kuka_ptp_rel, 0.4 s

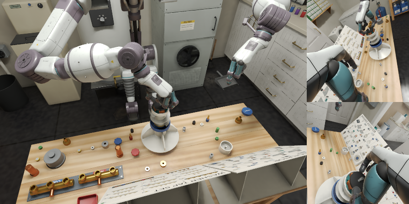R joints 60 39 -63 120 51 -72 27, 556 7 261, -3 0 -100, 70 71 -2, 30, tips 24 24 136, 25 92 136, 9 56 80. L joints 57 82 -54 116 101 -56 -31, 526 360 331, 0 0 -100, -53 85 0, 56, tips 21 -6 153, 21 -110 155, 9 -54 92. Torso joints 564. Camera 1079 -138 835, -68 15 -72, 23 97 -2

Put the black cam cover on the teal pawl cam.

R: PTP_REL {A1 0.33, A2 -0.03, A3 0.21, A4 0.22, A5 0.32, A6 -0.41, A7 0.13}
R: GRIP(26.3)
R: SET_thumb({thumb_x 0.0, thumb_y -8.3, thumb_z 3.0})
R: SET_index({index_x -1.1, index_y 6.7, index_z 2.1})
